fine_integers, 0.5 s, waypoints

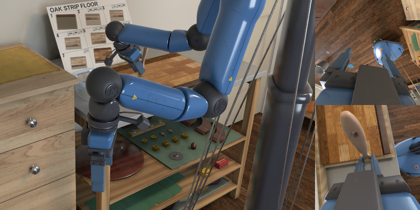R 386 -391 919, -39 -41 -82, -72 69 0, 22. L 381 457 1008, 0 0 -100, 0 -100 0, 94. Base. Camera 232 1308 1626, 4 -89 -45, -99 -7 7
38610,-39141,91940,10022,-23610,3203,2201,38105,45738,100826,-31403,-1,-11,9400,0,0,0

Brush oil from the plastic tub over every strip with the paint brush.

40811,-38734,98970,9961,-24832,4954,0,38087,45707,100850,-31405,-1,-19,9400,-3,8,2
